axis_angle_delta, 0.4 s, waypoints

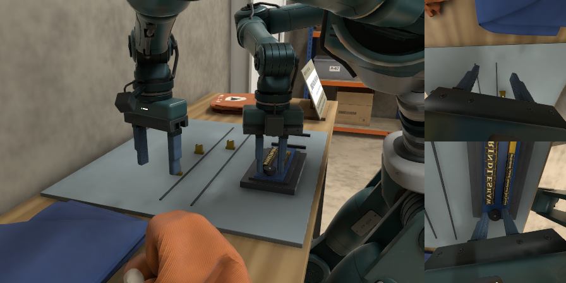R 233 118 57, 0 0 -100, -95 -31 0, 30. L 414 246 90, 0 0 -100, 97 -25 0, 68. Base. Camera 98 796 355, 33 -88 -34, -94 -35 -1

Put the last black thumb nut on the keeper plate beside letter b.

right rotation: 0.00 0.00 -1.00 16.4; gripper: 2.2
base: 0.0 0.0 0.0
